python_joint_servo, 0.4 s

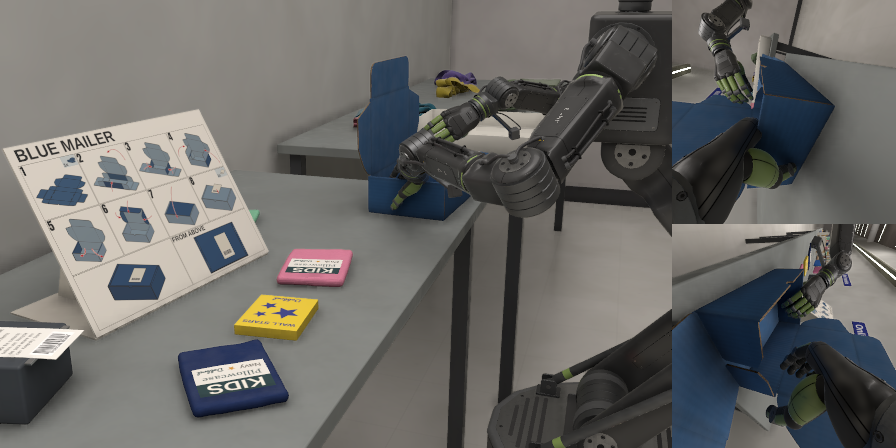R joints 26 56 -43 131 35 -43 -37, 454 -144 100, 79 -6 -61, 8 100 1, 57, tips 15 11 124, 21 83 125, 4 83 125, -13 84 121, -28 85 109. L joints 33 50 -49 109 83 -40 -78, 469 117 31, 59 -21 -78, 18 97 -13, 5, tips 18 -37 125, 22 -57 122, 4 -57 122, -13 -65 121, -27 -67 109. Torso joints 373. Base. Camera 55 1624 466, 33 -90 -30, -94 -34 -1
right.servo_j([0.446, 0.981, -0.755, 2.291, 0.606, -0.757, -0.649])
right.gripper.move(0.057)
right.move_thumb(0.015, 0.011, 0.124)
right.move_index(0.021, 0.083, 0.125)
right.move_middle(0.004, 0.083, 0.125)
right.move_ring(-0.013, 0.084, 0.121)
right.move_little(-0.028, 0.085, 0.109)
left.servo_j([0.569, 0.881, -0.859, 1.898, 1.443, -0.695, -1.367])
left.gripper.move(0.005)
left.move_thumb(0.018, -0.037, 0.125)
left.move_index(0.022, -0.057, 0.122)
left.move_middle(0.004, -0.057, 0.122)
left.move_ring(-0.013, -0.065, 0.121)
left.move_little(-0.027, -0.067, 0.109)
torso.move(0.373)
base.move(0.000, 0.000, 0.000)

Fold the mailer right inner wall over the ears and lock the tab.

right.servo_j([0.564, 1.304, -0.698, 2.189, 1.454, -0.637, -1.058])
right.move_thumb(0.015, 0.010, 0.124)
left.servo_j([0.551, 0.877, -0.861, 1.889, 1.445, -0.672, -1.404])
left.gripper.move(0.000)
left.move_thumb(0.016, -0.059, 0.116)
left.move_index(0.021, -0.047, 0.118)
left.move_middle(0.005, -0.046, 0.116)
left.move_ring(-0.013, -0.065, 0.122)
